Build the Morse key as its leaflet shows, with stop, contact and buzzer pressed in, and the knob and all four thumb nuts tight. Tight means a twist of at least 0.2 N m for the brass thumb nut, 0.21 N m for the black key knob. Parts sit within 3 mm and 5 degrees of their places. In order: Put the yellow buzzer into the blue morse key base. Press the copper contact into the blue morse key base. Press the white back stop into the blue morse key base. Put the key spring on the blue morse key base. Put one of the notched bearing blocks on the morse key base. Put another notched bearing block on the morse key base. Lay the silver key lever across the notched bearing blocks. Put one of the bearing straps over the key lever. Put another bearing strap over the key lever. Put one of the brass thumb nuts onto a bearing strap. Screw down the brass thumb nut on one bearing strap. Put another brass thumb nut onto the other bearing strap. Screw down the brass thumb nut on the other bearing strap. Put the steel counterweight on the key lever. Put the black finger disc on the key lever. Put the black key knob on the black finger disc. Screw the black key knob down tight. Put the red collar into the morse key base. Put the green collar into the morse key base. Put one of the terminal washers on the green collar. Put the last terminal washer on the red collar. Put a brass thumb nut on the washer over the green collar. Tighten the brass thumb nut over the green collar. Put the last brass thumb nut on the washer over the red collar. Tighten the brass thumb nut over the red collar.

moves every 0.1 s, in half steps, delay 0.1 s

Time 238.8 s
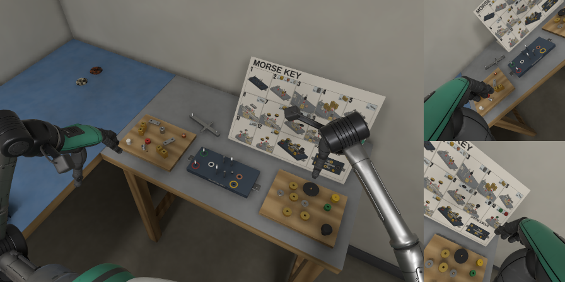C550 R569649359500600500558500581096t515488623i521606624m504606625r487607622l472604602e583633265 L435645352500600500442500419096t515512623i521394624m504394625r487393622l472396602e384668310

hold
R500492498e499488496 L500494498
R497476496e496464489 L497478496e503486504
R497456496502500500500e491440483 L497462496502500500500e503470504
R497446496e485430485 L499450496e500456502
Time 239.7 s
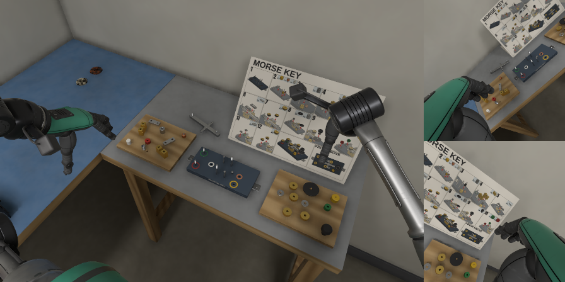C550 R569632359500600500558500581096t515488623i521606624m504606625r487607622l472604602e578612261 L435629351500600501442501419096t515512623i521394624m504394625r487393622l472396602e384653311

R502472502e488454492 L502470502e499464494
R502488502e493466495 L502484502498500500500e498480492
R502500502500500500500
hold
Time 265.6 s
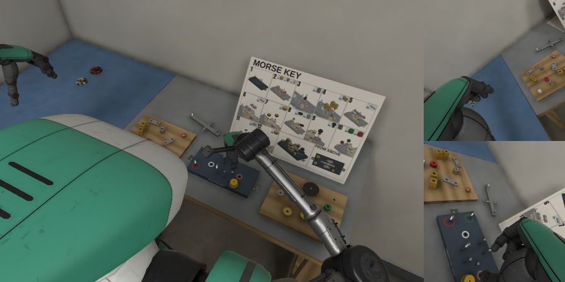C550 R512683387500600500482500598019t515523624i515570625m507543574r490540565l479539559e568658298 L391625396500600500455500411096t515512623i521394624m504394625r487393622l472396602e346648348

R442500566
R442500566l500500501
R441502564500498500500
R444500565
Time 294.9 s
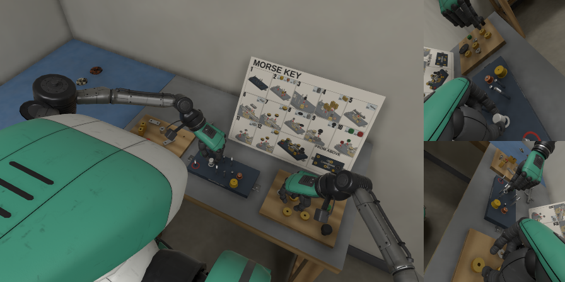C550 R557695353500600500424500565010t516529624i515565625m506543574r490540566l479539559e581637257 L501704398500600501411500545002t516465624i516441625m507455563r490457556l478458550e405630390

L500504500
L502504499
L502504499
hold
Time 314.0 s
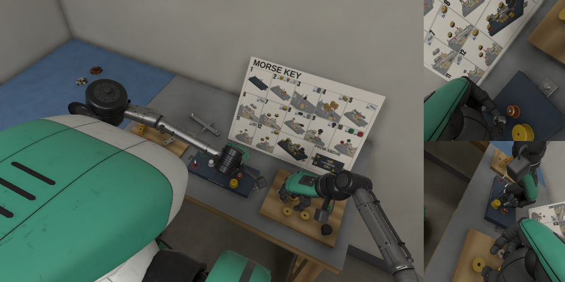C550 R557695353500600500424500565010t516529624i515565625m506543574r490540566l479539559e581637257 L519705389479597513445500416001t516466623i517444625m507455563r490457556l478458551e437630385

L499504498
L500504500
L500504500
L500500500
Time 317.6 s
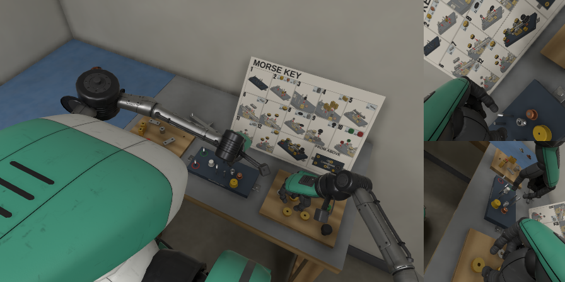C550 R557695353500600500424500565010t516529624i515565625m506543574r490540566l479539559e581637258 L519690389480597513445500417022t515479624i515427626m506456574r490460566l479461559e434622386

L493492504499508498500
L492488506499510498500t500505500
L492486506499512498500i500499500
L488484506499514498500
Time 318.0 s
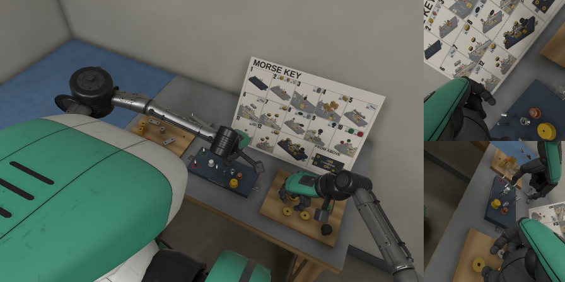C550 R557695353500600500424500565010t516529624i515565625m506543574r490540566l479539559e581637257 L517688390482597514438500421036t515488624i515418626m506456574r490460566l479461559e430621387

L484484508496516497500
L479484511496520497500
L474486511495522496500
L467490510495524496500
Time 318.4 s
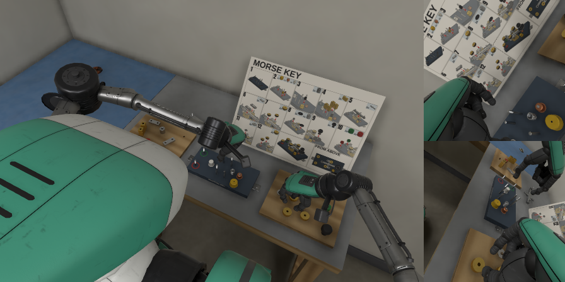C550 R557695353500600500424500565010t516529624i515565625m506543574r490540566l479539559e581637257 L513685392486598514428500431036t515488625i515418626m506456574r490460566l479461559e419620389

L463494510495528496500
L461496511495530496500e427496502
L458498515494532497500
L456500516492532497500
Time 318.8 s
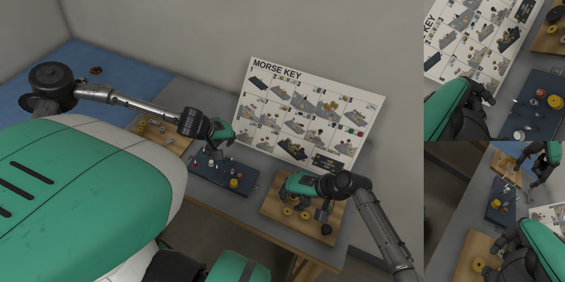C550 R557695353500600500424500565010t516529624i515565625m506543574r490540566l479539559e581637257 L505684395492599513414500449036t515488625i515418626m506456574r490460566l479461559e404620389

L456502516492534497500
L456502516494534497500
L455500514495534498500
L454500515493532499500
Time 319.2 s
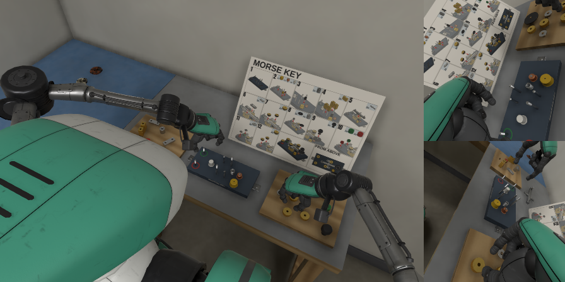C550 R557695353500600500424500565010t516529624i515565625m506543574r490540566l479539559e581637257 L495684398497599510404500472036t515488625i515418626m506456574r490460566l479461559e389622387

L455498517493532499500
L457498518493534499500
L457500518491534500500
L456500516491534500500
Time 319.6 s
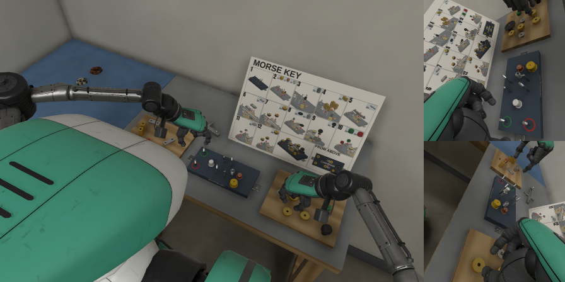C550 R557695353500600500424500565010t516529624i515565625m506543574r490540566l479539559e581637257 L486684401500600505400500496036t515488625i515418626m506456574r490460566l479461559e380625384

L458500515494534501500
L458500515494534501500
L458500515492534502500
L458500515492534502500e497504499
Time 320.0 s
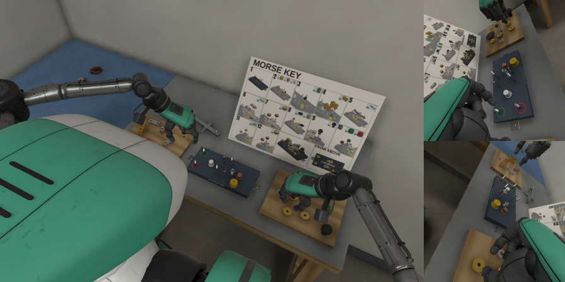C550 R557695353500600500424500565010t516529624i515565625m506543574r490540566l479539559e581637257 L476684404500600499402500522036t515488625i515418626m506456574r490460566l479461559e376628382

L456500516493534504500
L455500517495534503500
L455500514493534504500
L457502513493534504500
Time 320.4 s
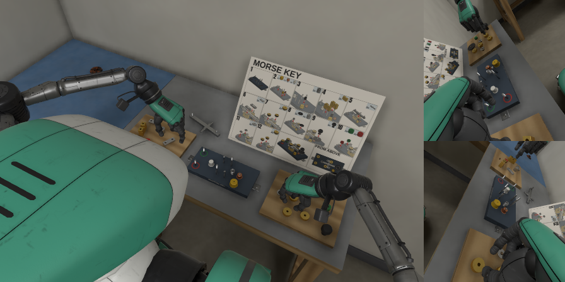C550 R557695353500600500424500565010t516529624i515565625m506543574r490540566l479539559e581637257 L467684407498600495411500546036t515488625i515418626m506456574r490460566l479461559e376629382

L462504513494534505500
L468514512496532505500
L478524509496528505500
L487530505497520504500
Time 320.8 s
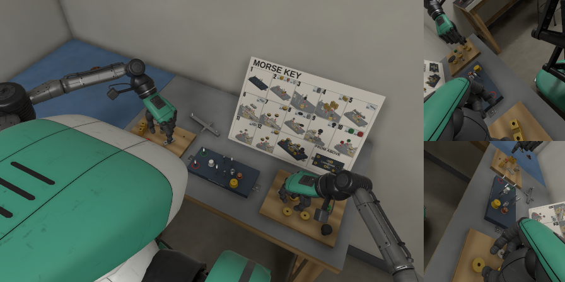C550 R557695353500600500424500565010t516529624i515565625m506543574r490540566l479539559e581637257 L460687410494599492424501565036t515488625i515418626m506456574r490460566l479461559e380631384

L495530503497514504500
L498528501499508503500e514502506
L500526500
L500520500
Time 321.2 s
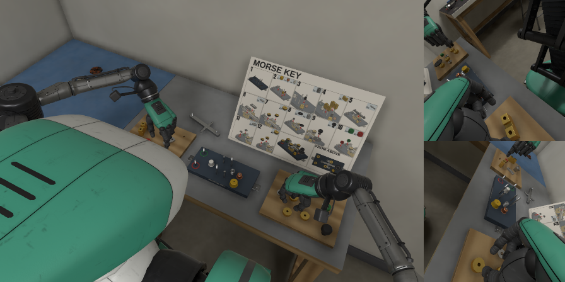C550 R557695353500600500424500565010t516529624i515565625m506543574r490540566l479539559e581637257 L459693410492599491429500570036t515488625i515418626m506456574r490460566l479461559e383632385

L500516500
L498514501
L498510501
L500506500
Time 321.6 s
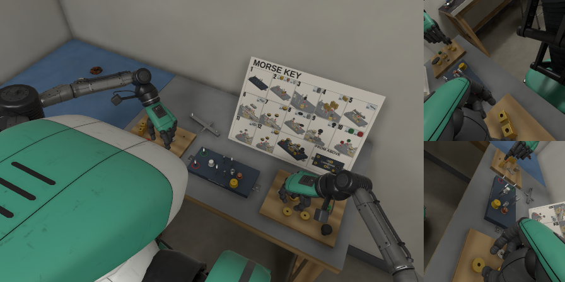C550 R557695353500600500424500565010t516529624i515565625m506543574r490540566l479539559e581637257 L459697410491599491429500570036t515488625i515418626m506456574r490460566l479461559e383633385

L500504500
hold
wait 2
L500502500
L499506498
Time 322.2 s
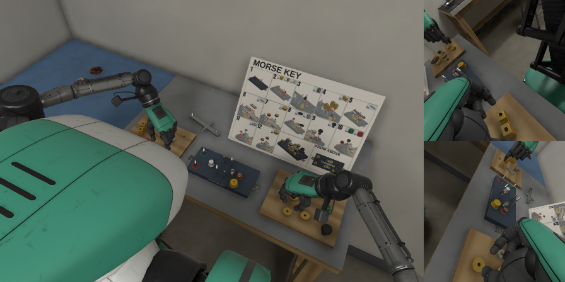C550 R557695353500600500424500565010t516529624i515565625m506543574r490540566l479539559e581637257 L459697410491599491429500570036t515488625i515418626m506456574r490460566l479461559e383634385

L501508497
L501510497
L501510497
L499510498
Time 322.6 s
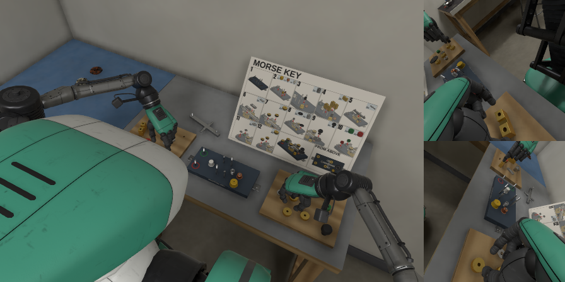C550 R557695353500600500424500565010t516529624i515565625m506543574r490540566l479539559e581637257 L459699410491599491429500570036t515488625i515418626m506456574r490460566l479461559e384635385

L500510500
L500510500
L500510500
L500510500
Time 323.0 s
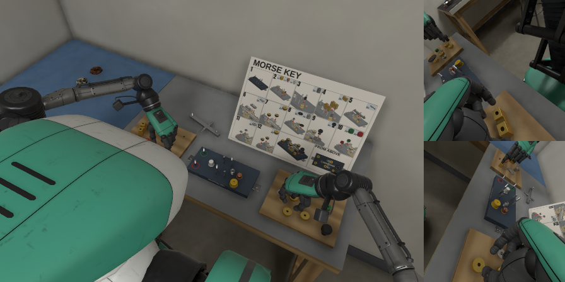C550 R557695353500600500424500565010t516529624i515565625m506543574r490540566l479539559e581637257 L459702410491599491429500570036t515488625i515418626m506456574r490460566l479461559e384635385

L502510499
L502510499
L500506500
hold
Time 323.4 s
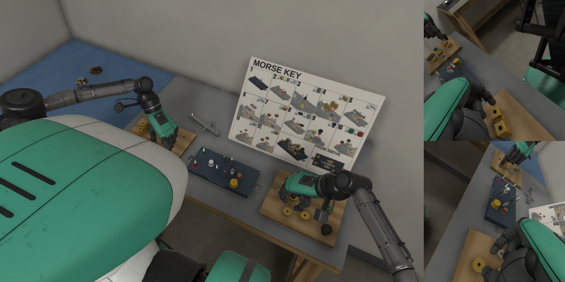C550 R557695353500600500424500565010t516529624i515565625m506543574r490540566l479539559e581637257 L459704410491599491429500570036t515488625i515418626m506456574r490460566l479461559e384636385

hold
Lt500496500i500504500
Lt500495500i500505500
Lt500495500i500505500
Lt500496500i500505500
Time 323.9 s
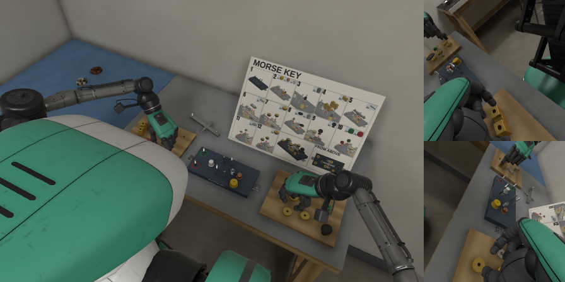C550 R557695353500600500424500565010t516529624i515565625m506543574r490540566l479539559e581637257 L459704410491599491429500570031t515485625i515422626m506456574r490460566l479461559e384636385

Lt500496500i500505500
Lt500496500i500506500
Lt500499500i500502500
Lt501487497i501513497m500500498r500500499l500500499
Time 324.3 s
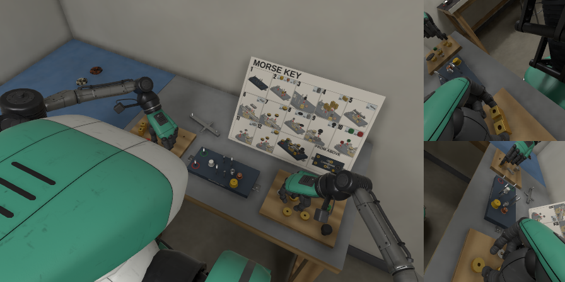C550 R557695353500600500424500565010t516529624i515565625m506543574r490540566l479539559e581637257 L459704410491599491429500570025t515481625i515426626m506456574r490460566l479460559e384636385

Lt502476494i503524493m500500497r500500497l500500497
Lt502469491i504531490m500500497
Lm500500497r500500497l501500497
Lt503468491i504531490m500500497r500500497
Lt503468490m500500497l501499498
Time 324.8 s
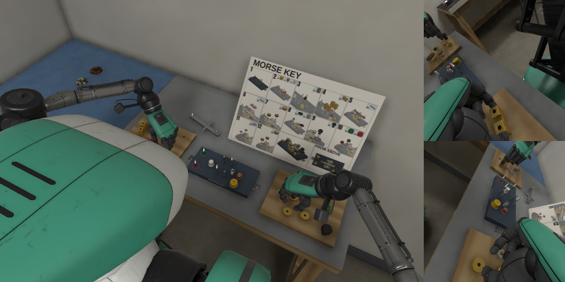C550 R557695353500600500424500565010t516529624i515565625m506543574r490540566l479539559e581637257 L459704410491599491429500570023t515480624i516428625m506456570r490460562l479460556e384636385

Lm500500497r500500497l500500498
hold
Li503531489m500500497r500499497l500500498
L499494498
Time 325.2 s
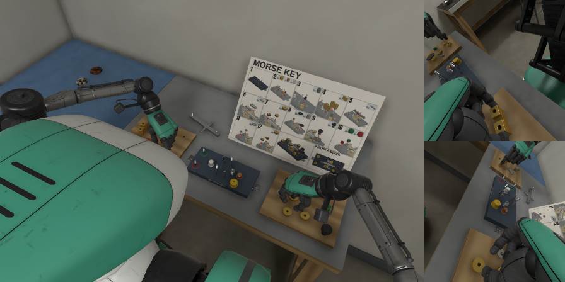C550 R557695353500600500424500565010t516529624i515565625m506543574r490540566l479539559e581637257 L459704410491599491429500570023t515480624i515428625m506456566r490460559l479460553e384636385

L499486498m500500497l500499498
L499472498m500499498r499499498
L499462498
L499448498e493476499
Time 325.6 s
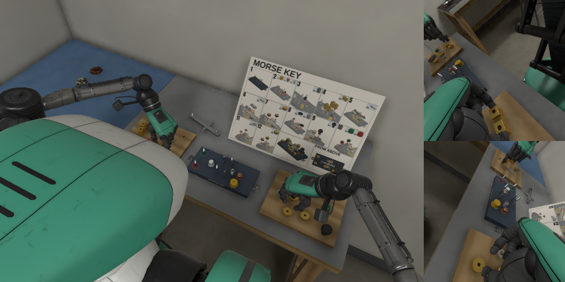C550 R557695353500600500424500565010t516529624i515565625m506543574r490540566l479539559e581637257 L459699409491599491429500570023t515480624i514428625m506455563r490458556l478459551e383635385

L504438500500498500500r500498499l500499499
L515430499500492500500
L532432492500490500500
L554454488500488500500
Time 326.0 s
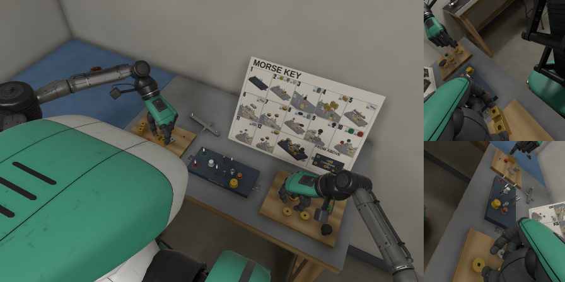C550 R557695353500600500424500565010t516529624i515565625m506543574r490540566l479539559e581637257 L462685409492599491426500567023t515480624i514428625m506455563r490457556l478458550e383630385

L574478482498486501500e539488514
L583494482498486501500
L586498483500486500500
L584500484502486499500
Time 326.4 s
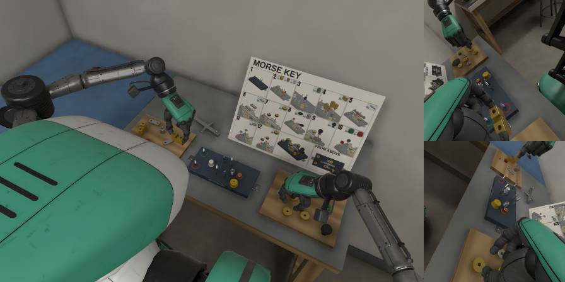C550 R557695353500600500424500565010t516529624i515565625m506543574r490540566l479539559e581638257 L479682405492599490419500559023t515480624i514428625m506455563r490457555l478458550e393628388

L581500483502486499500e554496508
L582500480501486497500
L582500480501488497500
L582504480500490500500e561500505
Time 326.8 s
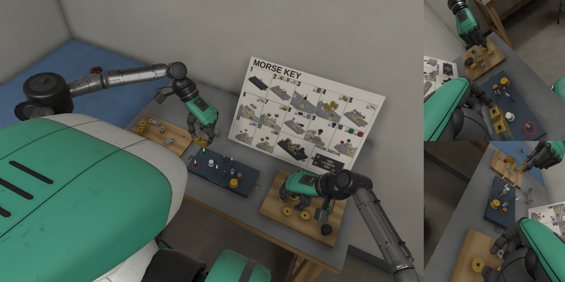C550 R557695353500600500424500565010t516529624i515565625m506543574r490540566l479539559e581637258 L497683401494599489414500551023t515480624i514428625m506455563r490457555l478458550e405628390

L580502481500492500500t502469490m500500499
L570506484
L556508487
L534520492
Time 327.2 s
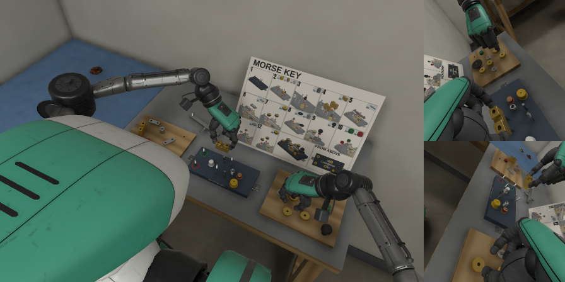C550 R557695353500600500424500565010t516529624i515565625m506543574r490540566l479539559e581638257 L513684398493599488412500548023t515480624i514428625m506455562r490457555l478458550e418629390

L513524495e514506497
L502520499
L501510502
L500506500502500499500
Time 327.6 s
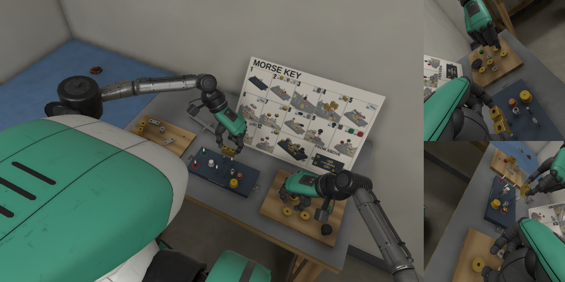C550 R557695353500600500424500565010t516529624i515565625m506543574r490540566l479539559e581637257 L515688398494599489412500548023t515480624i514428625m506455562r490457555l478458550e420631389

hold
hold
Lt501469490
hold
hold
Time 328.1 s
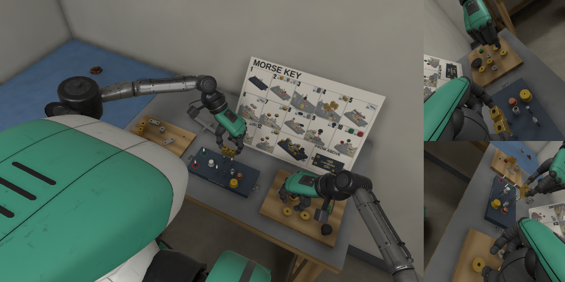C550 R557695353500600500424500565010t516529624i515565625m506543574r490540566l479539559e581637257 L515689398494599489412500548023t514480624i514428625m506455562r490457555l478458550e420631390

L497498499
hold
hold
hold
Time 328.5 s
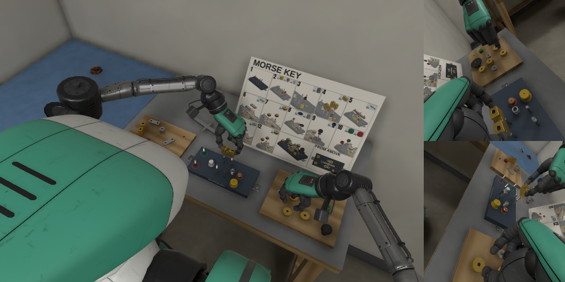C550 R557695353500600500424500565010t516529624i515565625m506543574r490540566l479539559e581637257 L515689398494599489412500547023t513480624i514428625m506455562r490457555l478458550e420631390

L502498499498500501500
L502498499496498502500
L500502500496498502500
L500504500
L500506500
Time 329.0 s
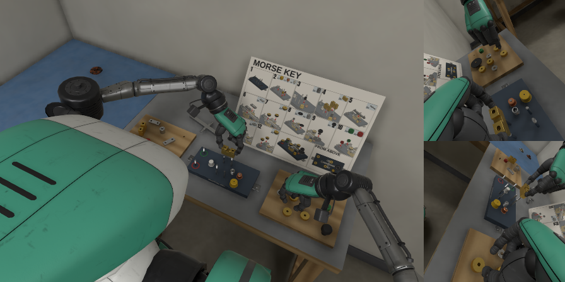C550 R557695353500600500424500565010t516529624i515565625m506543574r490540566l479539559e581637257 L515689398493599487412500547023t513480624i514428625m506455562r490457555l478458550e421631389

L500508500
L500510500
L500508500
L500508500
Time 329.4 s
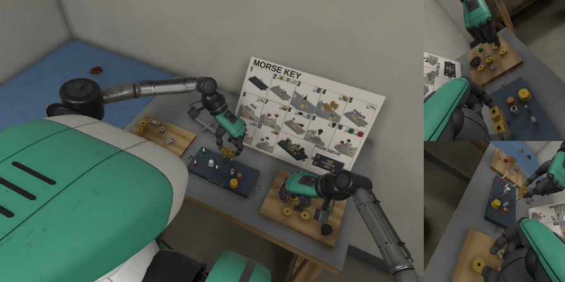C550 R557695353500600500424500565010t516529624i515565625m506543574r490540566l479539559e581637257 L515691398493599487412500547023t513480624i514428625m506455562r490457555l478458550e421632389

L500508500
L500510500
L500510500
L500508500
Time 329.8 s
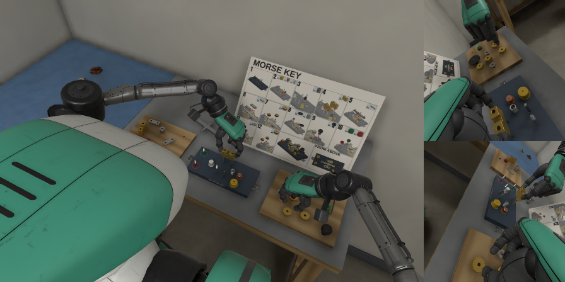C550 R557695353500600500424500565010t516529624i515565625m506543574r490540566l479539559e581637257 L515693398493599487412500547023t513480624i514428625m506455562r490457555l478458550e421634389

L498508501
L498508501
L500508500
L500508500
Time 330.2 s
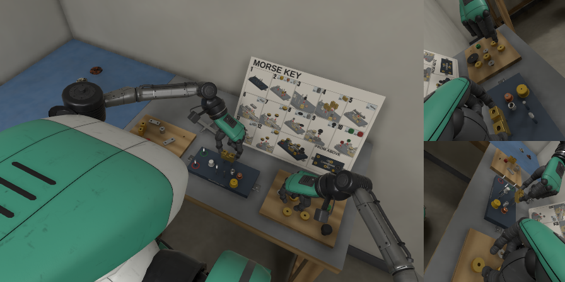C550 R557695353500600500424500565010t516529624i515565625m506543574r490540566l479539559e581637257 L515696398493599487412500547023t513480624i514428625m506455562r490457555l478458550e421635389

L500510500
L500510500
L500510500t504469490
L500510500
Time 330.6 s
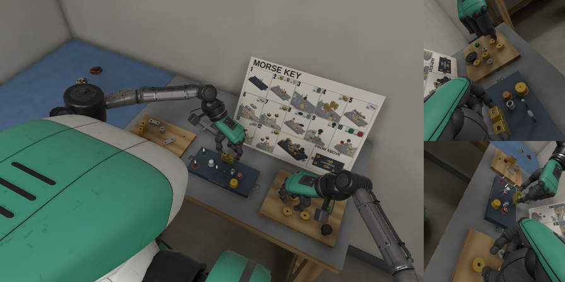C550 R557695353500600500424500565010t516529624i515565625m506543574r490540566l479539559e581637257 L515698398493599487412500547023t513480624i514428625m506455562r490457555l478458550e422636389

L502510499
L502508499
L500508500
L500508500
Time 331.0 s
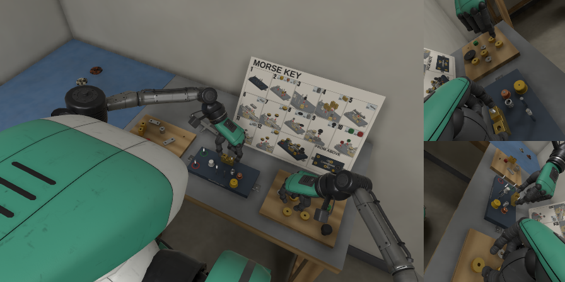C550 R557695353500600500424500565010t516529624i515565625m506543574r490540566l479539559e581637257 L515700398493599487412500547024t514480624i514428625m506455562r490457555l478458550e422637389

L500510500e502498499
L500510500
L500508500
L497506499
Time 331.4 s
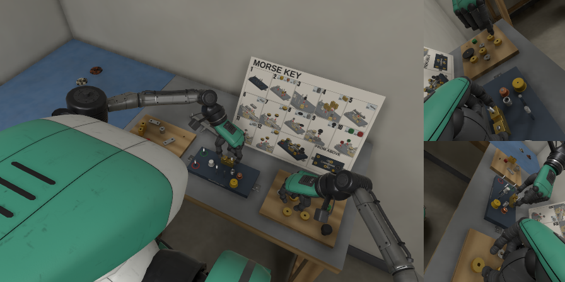C550 R557695353500600500424500565010t516529624i515565625m506543574r490540566l479539559e581637257 L515703398493599487412500547023t514480624i514428625m506455562r490457555l478458550e423638389

hold
hold
L500500500t502472492i505528491
Lt501487498i502513498
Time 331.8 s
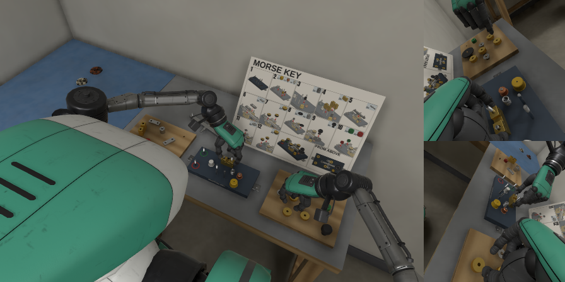C550 R557695353500600500424500565010t516529624i515565625m506543574r490540566l479539559e581637257 L515703398493599487412500547024t514480624i514428625m506455562r490457555l478458550e422638389

Lt500501500i500499500
hold
L500498500t500501500i500499500
L500496500t500501500i500499500
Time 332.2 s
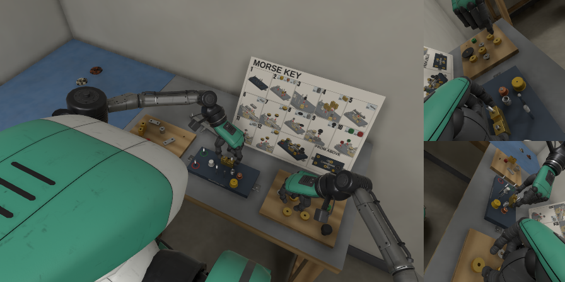C550 R557695353500600500424500565010t516529624i515565625m506543574r490540566l479539559e581637257 L515703398493599487412500547027t514482624i514425625m506455562r490457555l478458550e422638389

L500492500t500503500i500497500
L499488498t500507500i500492500m500501505r500502504l500502504
L500484500t501505500i501494500m500501506l500501503
L500480500i501497500m500500506r500502507l501502505
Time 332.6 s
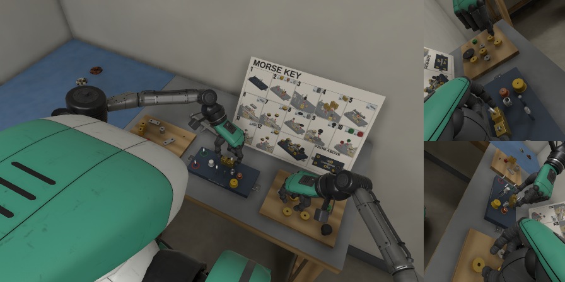C550 R557695353500600500424500565010t516529624i515565625m506543574r490540566l479539559e581637257 L515701398493599487412500547035t514488624i514419626m506456566r490459559l478460553e422637389

L500478500t501500500m500500506r500500504l501501503
L500476500m500500506r500500502
L500472500r500500502l500500502
L500468500
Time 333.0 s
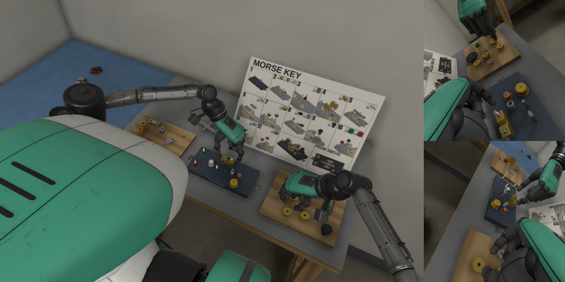C550 R557695353500600500424500565010t516529624i515565625m506543574r490540566l479539559e581637257 L515696398493599487412500547035t515488624i515419626m506456574r490459563l479461557e421635389

L498464501500498500500r500500502l500500502
L495462503500494500500r500500502l500500502e488476502
L486466507500486500500
L473470514502476499500r500501501
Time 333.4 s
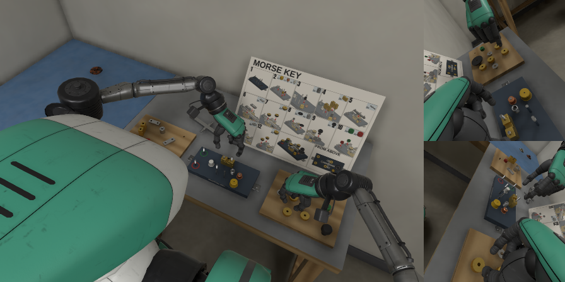C550 R557695353500600500424500565010t516529624i515565625m506543574r490540566l479539559e581637257 L514688399494599487409500542035t515488624i515419626m506456574r490459565l478461559e418630390

L462482517502470499500
L453490522502468499500
L449496524502468499500e432480499
L449496524502468499500
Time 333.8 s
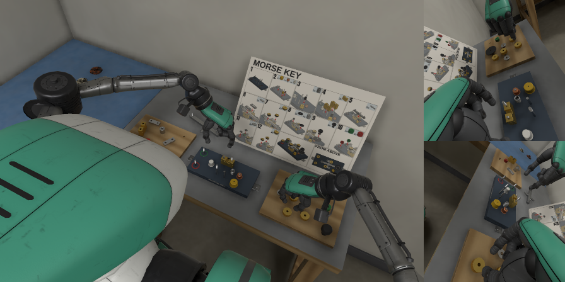C550 R557695353500600500424500565010t516529624i515565625m506543574r490540566l479539559e581637257 L504685403498599488402500519035t515488624i515419626m506456574r490460566l478461559e404626390

L449498524503466501500
L452496525503466501500
L451500523502466499500
L449500524503468501500e449482484
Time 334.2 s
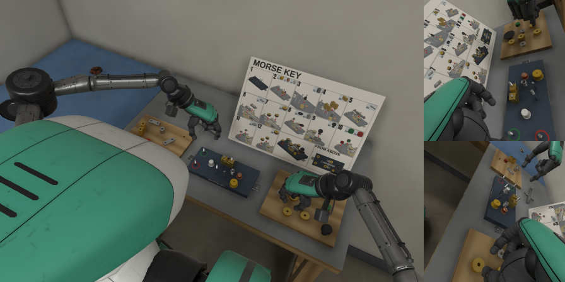C550 R557695353500600500424500565010t516529624i515565625m506543574r490540566l479539559e581638257 L493685409501599490400500494035t515488624i515419626m506456574r490460566l478461559e391623388

L450500526503468501500
L452498525503466501500
L450504521503466501500
L452498525503466501500
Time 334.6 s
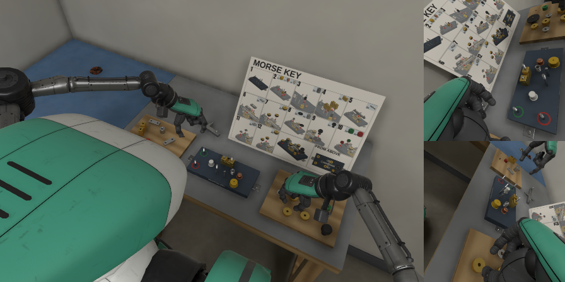C550 R557696353500600500424500565010t516529624i515565625m506543574r490540566l479539559e581637258 L483685414503600492405501469035t515488624i515419626m506456574r490460566l478461559e380620383

L449500524503466501500
L448500522504468503500e463492481
L449500524502468504500
L452498525501466502500
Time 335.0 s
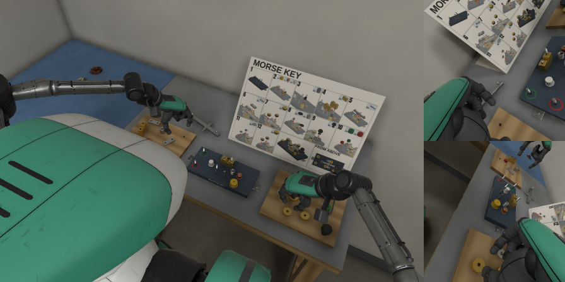C550 R557695353500600500424500565010t516529624i515565625m506543574r490540566l479539559e581637258 L472685419504600495416500446035t515488624i515419626m506456574r490460566l478461559e372619379

L452500525503466501500
L451500523504466503500
L450500521502466504500
L450498521502466504500
